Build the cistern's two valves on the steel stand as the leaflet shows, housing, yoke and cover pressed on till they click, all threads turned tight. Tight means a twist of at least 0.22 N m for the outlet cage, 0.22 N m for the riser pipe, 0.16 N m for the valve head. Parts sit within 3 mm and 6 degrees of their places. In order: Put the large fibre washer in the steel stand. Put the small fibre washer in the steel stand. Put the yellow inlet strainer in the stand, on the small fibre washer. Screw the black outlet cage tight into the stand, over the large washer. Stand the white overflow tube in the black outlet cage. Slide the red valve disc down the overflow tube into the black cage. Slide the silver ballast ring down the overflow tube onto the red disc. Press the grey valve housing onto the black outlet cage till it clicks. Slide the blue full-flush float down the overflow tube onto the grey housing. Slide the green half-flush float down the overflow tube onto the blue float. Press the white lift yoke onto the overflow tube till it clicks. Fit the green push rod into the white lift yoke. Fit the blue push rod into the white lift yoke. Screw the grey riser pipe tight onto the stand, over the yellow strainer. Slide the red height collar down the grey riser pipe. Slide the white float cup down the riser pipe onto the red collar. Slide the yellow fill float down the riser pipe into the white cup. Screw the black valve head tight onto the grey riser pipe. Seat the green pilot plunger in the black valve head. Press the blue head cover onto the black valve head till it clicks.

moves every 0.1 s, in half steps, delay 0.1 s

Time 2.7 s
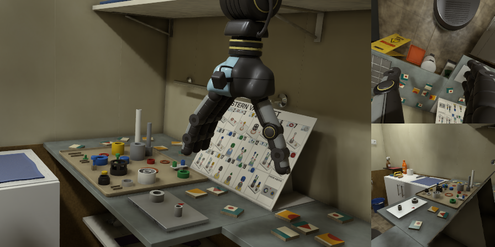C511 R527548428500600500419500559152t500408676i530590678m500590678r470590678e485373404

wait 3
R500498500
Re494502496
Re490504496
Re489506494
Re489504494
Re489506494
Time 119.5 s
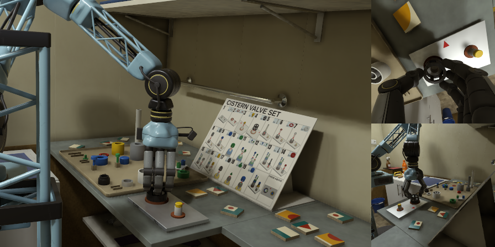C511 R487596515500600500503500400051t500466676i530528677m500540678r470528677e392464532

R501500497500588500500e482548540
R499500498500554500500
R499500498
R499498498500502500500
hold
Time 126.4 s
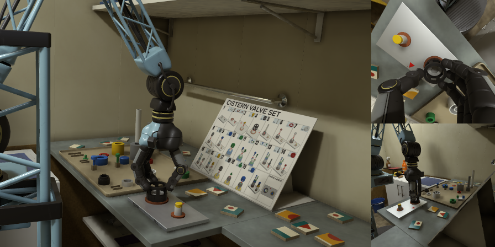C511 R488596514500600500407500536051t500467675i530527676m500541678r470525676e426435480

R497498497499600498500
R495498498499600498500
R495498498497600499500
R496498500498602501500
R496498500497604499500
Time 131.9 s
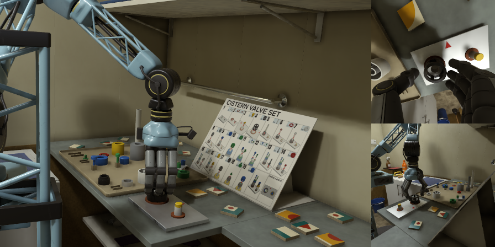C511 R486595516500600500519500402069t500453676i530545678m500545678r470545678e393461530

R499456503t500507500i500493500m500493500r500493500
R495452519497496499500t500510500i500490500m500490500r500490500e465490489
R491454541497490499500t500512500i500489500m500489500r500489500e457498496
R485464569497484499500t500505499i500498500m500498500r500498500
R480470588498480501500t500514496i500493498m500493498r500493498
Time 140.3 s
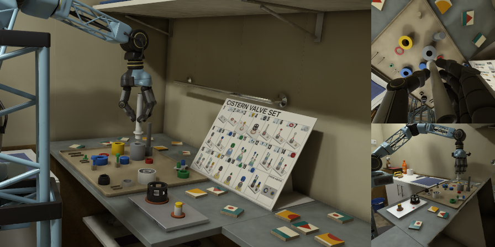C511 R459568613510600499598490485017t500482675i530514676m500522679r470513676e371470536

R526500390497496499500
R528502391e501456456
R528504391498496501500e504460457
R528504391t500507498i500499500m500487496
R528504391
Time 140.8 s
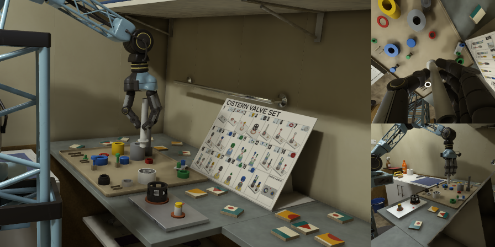C511 R467569583510599499599490488017t500482675i530514676m500523679r470513676e371457523

R530504390497498499500
R528504391497496499500
R529504393e519464457
R529504393500496500500e522468458
R529506393
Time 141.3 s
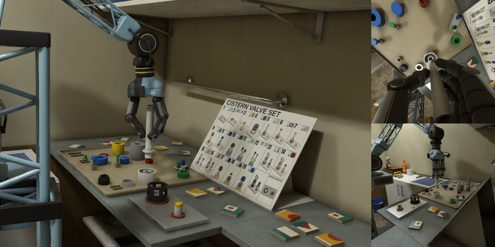C511 R475570555510599499599490490017t500482675i530513676m500522679r470513676e376447511

R528506391498496501500
R528506391
R529508393497498499500
R527510398499498498500
R524510408499496498500
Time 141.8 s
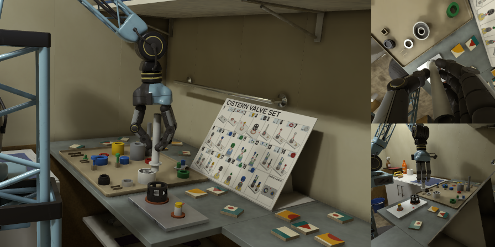C511 R483572528510599500599490493017t500482675i530513676m500522679r470513676e384439499

R521510420
R517508437498498501500e520492485
R512506456
R508504473
R503502486t500508497m500486495r500499500
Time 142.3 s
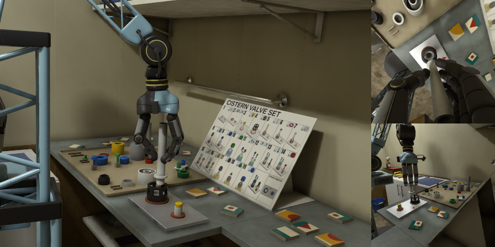C511 R488574509510599500599490496017t500482675i530513676m500522679r470513676e391435492

R501500493
R501500497
hold
hold
hold
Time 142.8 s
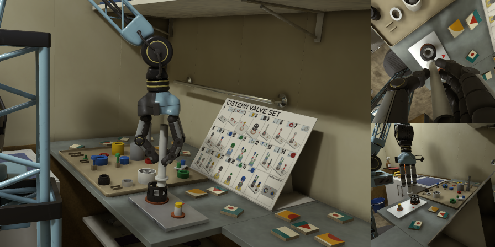C511 R489575507510599499599490496017t500482675i530513676m500522679r470512676e392435491

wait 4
R498500505
R495502515
R490502528
R487504536
R490508532
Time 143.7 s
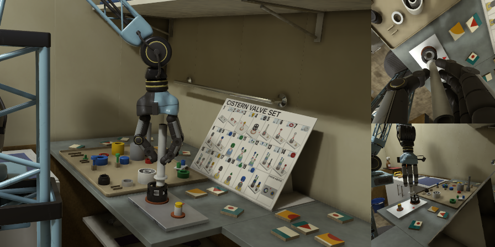C511 R487575511510599499599490496017t500482675i530513676m500522679r470512676e391435493

R494514522499500503500
R498524510
R499532503
R499528498
R499518498
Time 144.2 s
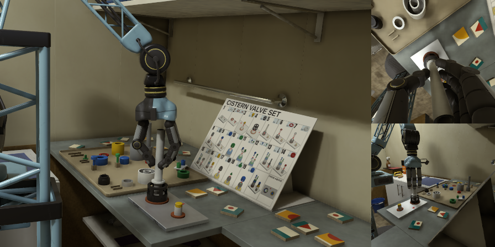C511 R486581515509600499599491496017t500482675i530513676m500522679r470512676e392438498

hold
R498502501
hold
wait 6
R502502499
R502504499
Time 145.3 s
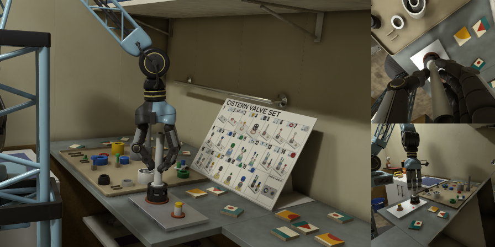C511 R486582515509600499599491496017t500482675i530513676m500522679r470512676e393439499

R500506500
hold
R500504500
R500506500
hold
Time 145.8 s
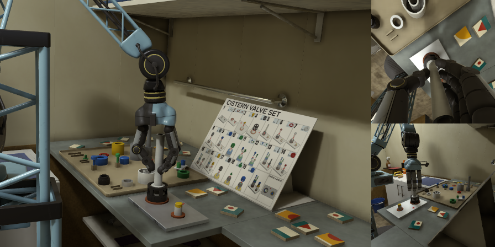C511 R486583515509600499599491496017t500482675i530513676m500522678r470512676e393439500

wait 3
R500506500
hold
hold
R500506500
hold
hold
R500504500
R500502500t500507498m500485495
R500500500
R500496500
R500496500
R500496500
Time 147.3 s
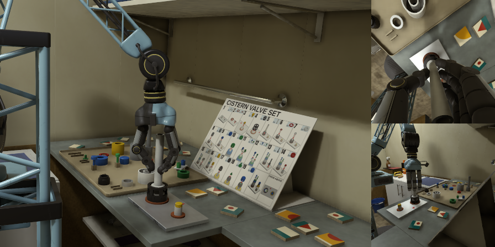C511 R486583515509600499599491496017t500481676i530513676m500521678r470512676e393439500

hold
R500498500
hold
hold
R500498500
R502498499501500502500
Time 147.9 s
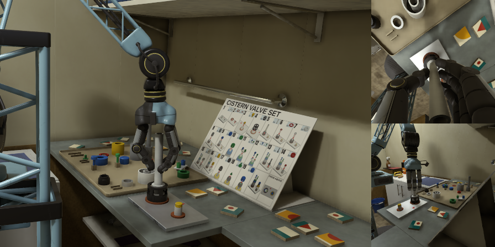C511 R486583515509600499599491496017t500481676i530513676m500521678r470512676e393439500

R502498499502500504500
R502498499502500504500
hold
hold
hold
hold
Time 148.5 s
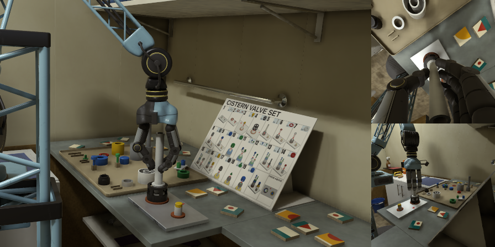C511 R486582515507600500600493496017t500481676i530513676m500521678r470512676e394438499

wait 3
R497500499
hold
R497502499
R497504499
R500506500
R500504500
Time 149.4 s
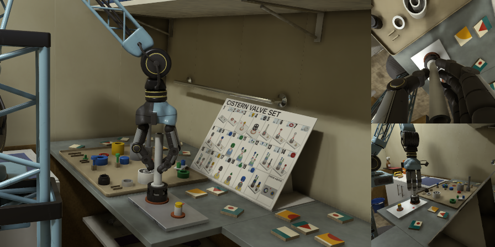C511 R486583514507600500600493496017t500481676i530513676m500521678r470512676e394438499

R500504500
R500504500
R500504500
R500504500
hold
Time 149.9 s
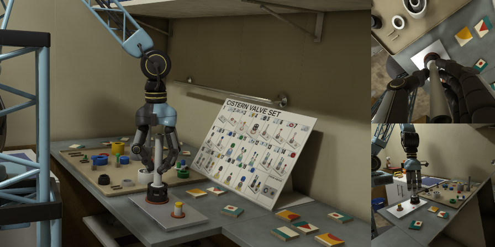C511 R486583515507600500600493496017t500481676i530513676m500521678r470512676e395439500

hold
R500502500
R500500500
R499498498
R499496498
R500494500
hold
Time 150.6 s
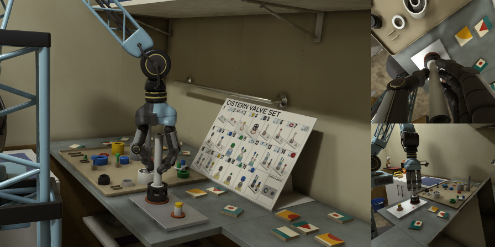C511 R486583514507600500600493496017t500481676i530513676m500521678r470512676e395438499

hold
hold
hold
R502498499501500502500
hold
R503500501501500502500
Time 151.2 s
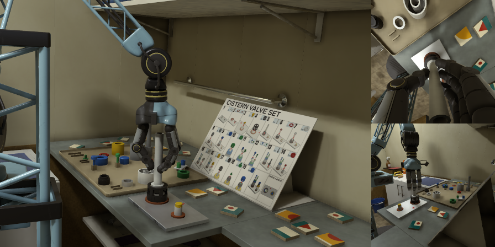C511 R486582514507600500600493496017t500481676i530513676m500521678r470512676e395438499

R503500501499500503500
hold
hold
hold
hold
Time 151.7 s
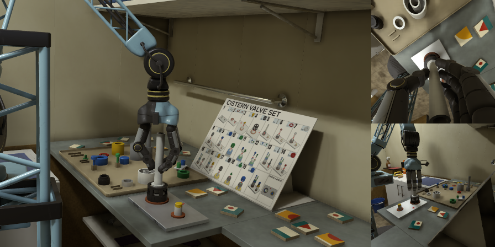C511 R486582515505600499600495496017t500481676i530513676m500521678r470512676e396439500

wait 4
R499500498
R499502498
R499504498
R500504500
R500504500
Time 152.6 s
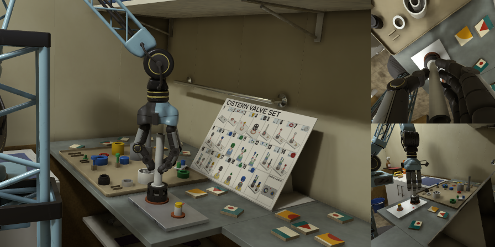C511 R486583514505600499600495496017t500481676i530513676m500521678r470512676e396439500

R500506500
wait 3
R500506500
hold
R499506498
hold
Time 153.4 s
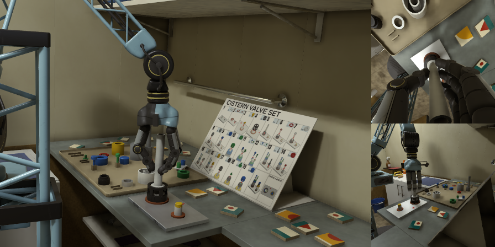C511 R486583515505600500600495496017t500481676i530513676m500521678r470512676e396439500

hold
hold
R500502500
R500496500
R500484500
R500472500
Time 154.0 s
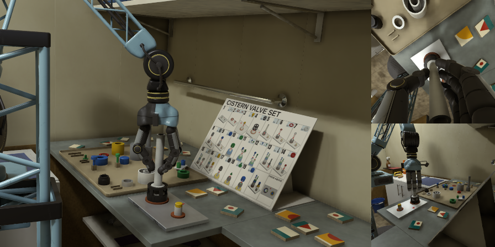C511 R486583514505600499600495496017t500481676i530513676m500521678r470512676e396439500

R497464499e481490480
R499466498e482490482
R502474495500498500500e489492483
R506484489499496498500
R508494477500494496500
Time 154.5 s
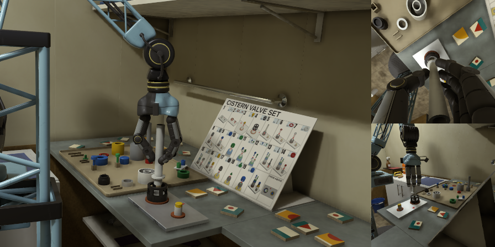C511 R486576514506600500600494496017t500481676i530513676m500521678r470512676e393437495

R508498468500490494500
R508500468500490496500
R506500474500492496500
R506500482
R504498488498496496500
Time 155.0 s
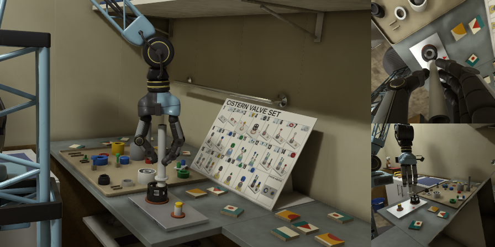C511 R489575507509600501600491503017t500481676i530513676m500521678r470512676e394434489

hold
hold
hold
hold
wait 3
R498500505501500502500
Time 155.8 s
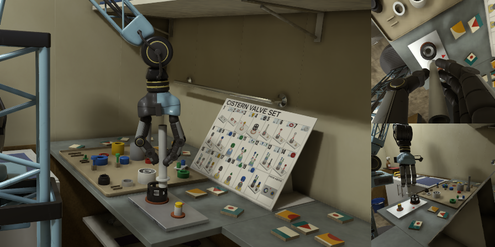C511 R489575506511599500599489505017t500481676i530513676m500521678r470512676e393433488

R496500512
R494502522500500504500
R490502532499500507500
R490502534499500509500
R491502530500500506500
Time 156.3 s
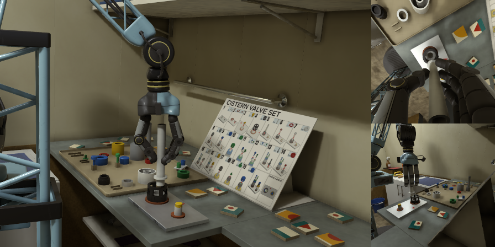C511 R487575511507600500600493505017t500481676i530513676m500521678r470512676e394435491

R495510519502500504500
R496520510
R499528503
R500528500
R500522500
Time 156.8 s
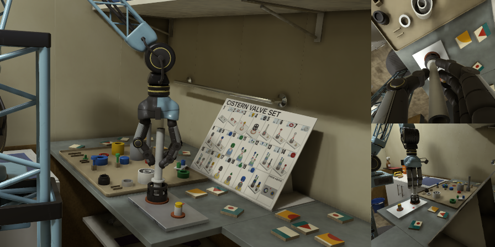C511 R486580515505600500600495505017t500481676i530513676m500521678r470512676e395437495

R500514500
hold
hold
R500500500
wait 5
R499500498
R499502498
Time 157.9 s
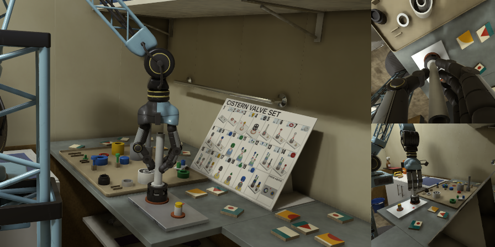C511 R486582515505600500600495505017t500481676i530513676m500521678r470512676e397438497

R499504498
R500504500
R500504500
R500504500
R500506500
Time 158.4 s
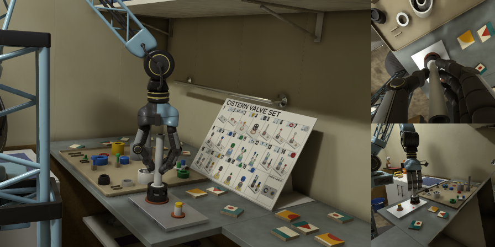C511 R486583514505600500600495505017t500481676i530513676m500521678r470512676e397438498

hold
hold
hold
R500504500
R500510500
R500516500
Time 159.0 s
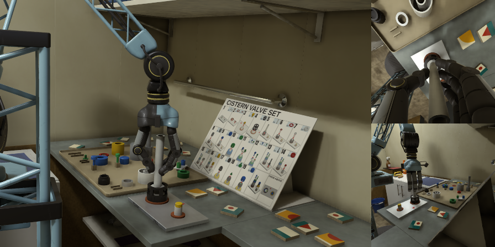C511 R486584514505600500600495505017t500481676i530513676m500521678r470512676e398438499

R499518498
R499516498
R500510500
hold
hold
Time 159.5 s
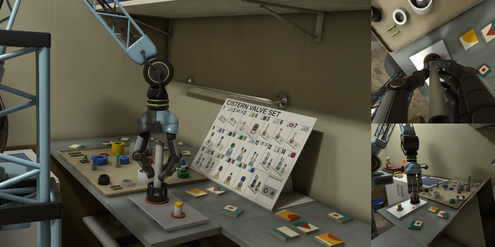C511 R486588514505600500600495505017t500481676i530513676m500521678r470512676e400440501

R500502500t500507498m500490497
Rt500502499m500497499
Rt500499500m500501500
Ri500501500r500501500
Rt500499500i500502500r500502500
Rt500499500m500501500
Rt500497500i500504500m500503500r500504500
Rt500492500i500508501m500507500r500509501
Rt500490500i500511502m500508500r500513502
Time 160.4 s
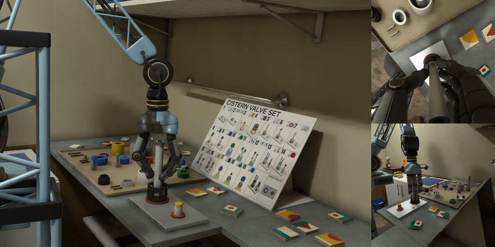C511 R486588514505600500600495505022t500478676i530515676m500524678r470514676e400440501

Rt500492500i500510502m500505500
Rt500496500i500507501m500501500r500507501
hold
Ri500502500m500498500r500502500
hold
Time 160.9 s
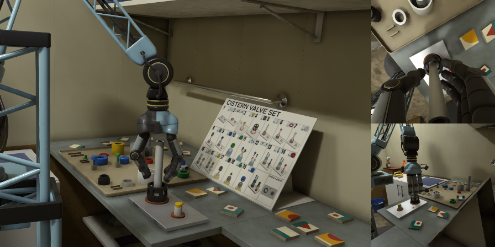C511 R486588514505600500600495505037t500469676i530528678m500530678r470528678e400440501

hold
Rt500497501i500505502m500503501r500506501
Rt500482505i500521504m500518504r500522504
Rt500460505i500558501m500540504r500554501
Rt500446500i500581484m500551500r500580485
Rt500456497i500572476m500545496r500572476
hold
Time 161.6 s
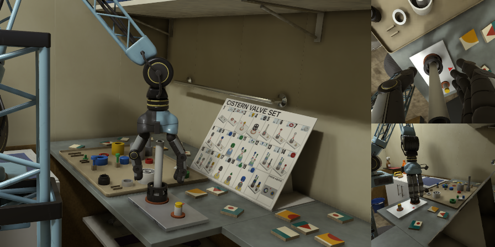C511 R486588514505600500600495505103t500437682i530580681m500564683r470578681e400440501

Rt500485495i500517488r500518487
Ri500506494r500507494
Rm500501499r500504497
Rt500501498m500497499
Rt500506499m500493499
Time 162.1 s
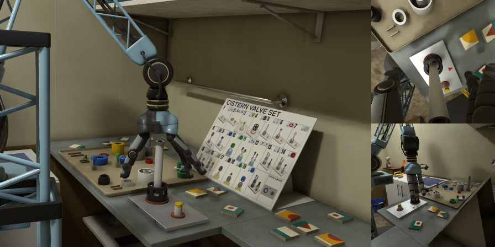C511 R486588514505600500600495505152t500408676i530621660m500590679r470624657e400440501

Rt500509500m500491500
Rt500510500m500490500
Rt500510500m500490500
Rt500508500m500489500
Rt500507500m500491500
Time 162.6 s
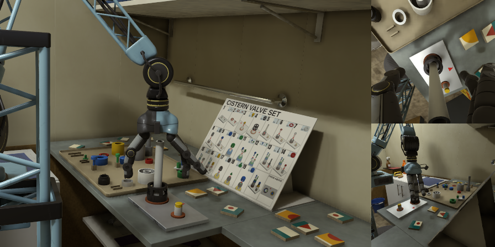C511 R486588514505600500600495505133t500420676i530619662m500577679r470625657e400440501

Rt500506500m500496500
Rt500506500m500497500
Rt500498500i500505496m500495500r500499501
Rt500496499i500505495m500500499r500499500
Rt500500499m500499500
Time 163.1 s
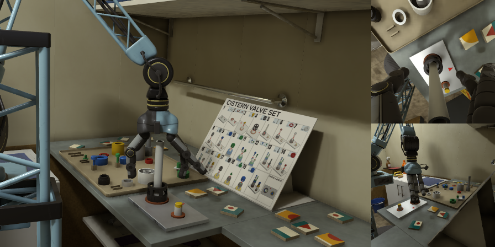C511 R486588514505600500600495505117t500428677i530619662m500569678r470625657e400440501

Rr500501499
Rt500506501i500503497m500492501r500502498
Rt500502500i500505495m500501500r500504496
Rt500502500i500503497m500502500r500505496
Rr500503497
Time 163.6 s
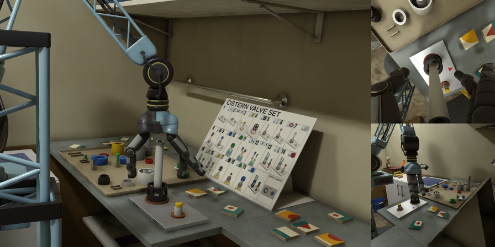C511 R486588514505600500600495505112t500429676i530619662m500564679r470621660e400440501

Ri500503497r500505496
Ri500503497r500502498
R500498500
R500490500
R500478500e489496494
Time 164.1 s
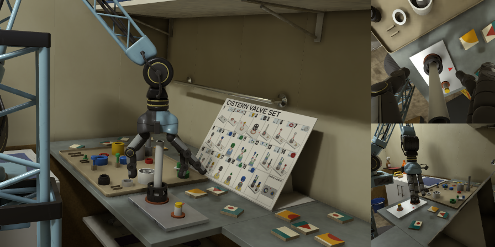C511 R486588514505600500600495505114t500430676i530616664m500567678r470625657e400440501

R500460500i500506495
R500446500t500502500i500509492m500499500
R497442503500498500500t500505500m500496500
R493450509498496501500t500509500m500492500
R487468527499488503500t500511500m500490500
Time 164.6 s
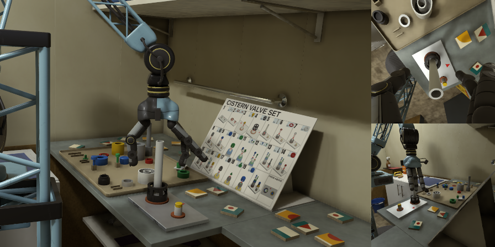C511 R486579514505600501600495505113t500431676i530618663m500567678r470625657e395436494

R480484541499480503500m500489500
R472498553501470502500t500506500m500489500
R464504565500466500500t500505500m500489499
R460510571500462500500t500506500m500488494
R459514573501462502500t500507500m500488489e489508520
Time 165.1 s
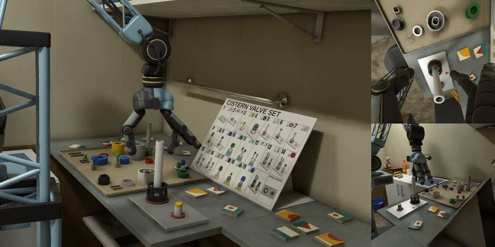C511 R480574525504600501597496524085t500442676i530619662m500551678r470625657e392435491

R461516573501462502500t500508499m500489485e492510523
R461516573501462502500t500509494m500496493
R461516573501462502500t500511489m500497493
R460516571501464502500t500511485m500498496
R461514573501464502500t500509491m500498499
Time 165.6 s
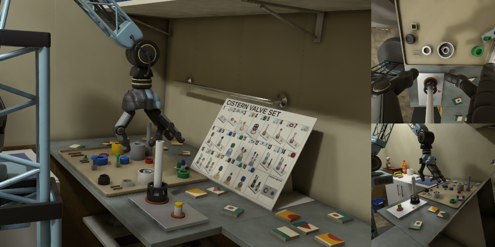C511 R470578544503600501583497556059t500455671i530619662m500536664r470625657e389437497

R460516571500462500500t500504501i500503497m500494498r500497503
R461516573500462500500t500497501i500505495m500500499r500499500
R460518571501462502500t500500496
R461518573501462502500t500501493r500501499
R460518571501462502500t500501500i500505496m500497498r500502498e493520531
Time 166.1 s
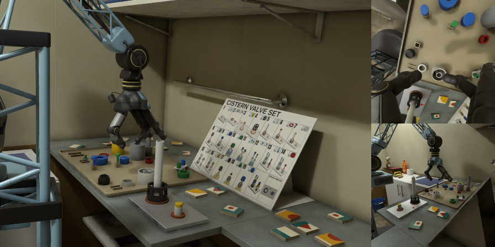C511 R459582562502600501560498580048t500462663i530619662m500533660r470621660e388441504

R460518571501464502500t500497503i500506495m500500499r500504496e492522532
R460518571503464501500t500500499e494522533
R461518573503462501500t500501498m500502501r500503497e496522532
R461520573500462500500t500502497r500503497e499522533
R461520573500462500500r500503497e499526535
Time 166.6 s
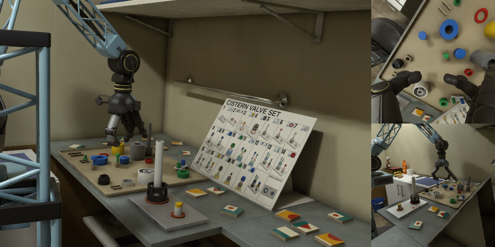C511 R449586580500600501531499595047t500463659i530624658m500534659r470619662e386447512

R463522572500462500500r500503497
R461522573501462502500r500506494
R460524571501462502500
R463524572500464500500
R465526571502464499500
